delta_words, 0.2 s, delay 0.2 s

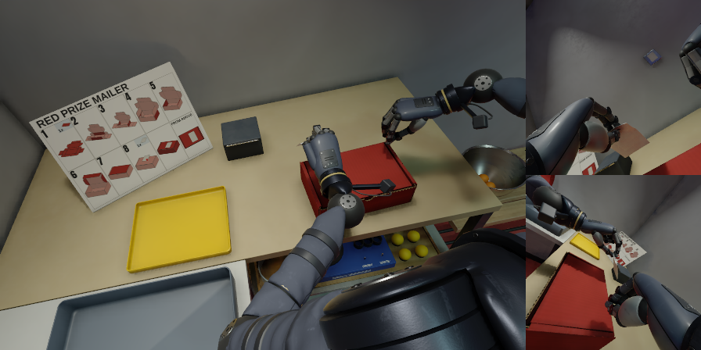R 254 602 615, -37 93 4, -92 -37 12, 0, tips 14 47 122, 22 51 126, 4 48 124, -12 51 121, -27 53 109. L 69 562 590, -16 53 83, 10 85 -52, 0, tips 15 -44 123, 24 -56 124, 6 -56 124, -10 -43 56, -22 -42 51. Base. Camera 739, -10 75 66, 99 13 0

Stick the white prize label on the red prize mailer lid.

R right 0t506527485i497481491m501493496r500500500l500501500 L right 99 near 37 ccw 1t500494498i499504499m499504499r500500500l500500500 B500500500
